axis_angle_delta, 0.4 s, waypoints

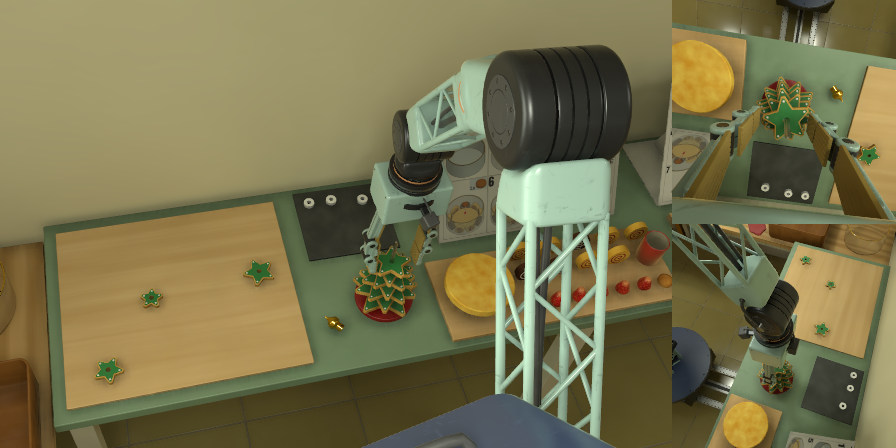R 717 -47 148, 0 0 -100, -1 100 0, 78. Base. Camera -92 374 1424, 57 -21 -80, -24 -97 8

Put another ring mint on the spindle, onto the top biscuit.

position: 1.4 0.0 1.5; rotation: -0.38 0.92 0.10 0.1
base: 0.0 0.0 0.0
